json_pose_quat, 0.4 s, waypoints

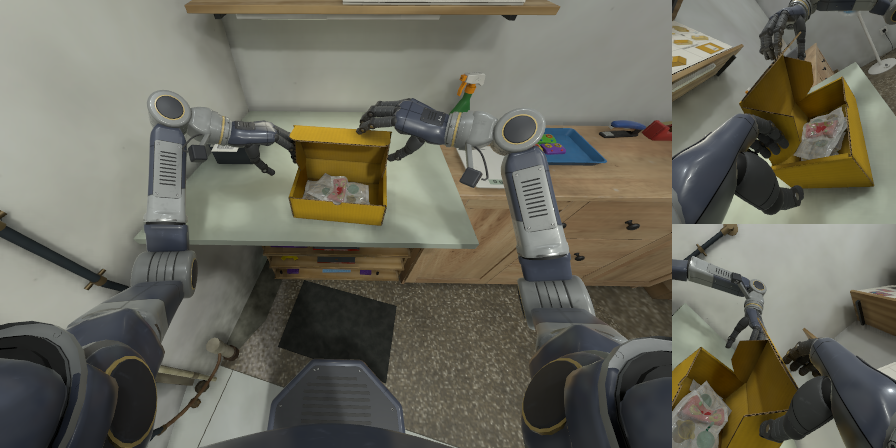R 554 -80 203, 41 55 -72, 13 75 65, 79, tips 15 1 125, 21 96 125, 4 93 126, -12 93 122, -28 95 107. L 578 146 123, 12 -35 -93, -31 87 -37, 52, tips 15 -13 124, 21 -80 125, 4 -80 125, -13 -81 122, -27 -83 109. Base. Camera 107 1 507, 60 1 -80, 2 -100 0
{"right": {"position": [0.554, -0.080, 0.203], "rotation": [0.178, 0.133, 0.919, 0.326], "gripper": 0.079, "thumb": [0.015, 0.001, 0.125], "index": [0.021, 0.096, 0.125], "middle": [0.004, 0.093, 0.126], "ring": [-0.012, 0.093, 0.122], "little": [-0.028, 0.095, 0.107]}, "left": {"position": [0.578, 0.146, 0.123], "rotation": [0.032, -0.165, 0.968, -0.188], "gripper": 0.052, "thumb": [0.015, -0.013, 0.124], "index": [0.021, -0.080, 0.125], "middle": [0.004, -0.080, 0.125], "ring": [-0.013, -0.081, 0.122], "little": [-0.027, -0.083, 0.109]}, "base": [0.000, 0.000, 0.000]}

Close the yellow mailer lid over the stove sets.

{"right": {"position": [0.522, -0.075, 0.178], "rotation": [0.275, 0.163, 0.895, 0.310], "gripper": 0.072, "thumb": [0.015, 0.006, 0.126], "index": [0.021, 0.091, 0.126], "middle": [0.004, 0.092, 0.126], "ring": [-0.012, 0.088, 0.122], "little": [-0.028, 0.091, 0.109]}, "left": {"position": [0.572, 0.149, 0.108], "rotation": [0.031, -0.165, 0.968, -0.188], "index": [0.021, -0.081, 0.125]}}
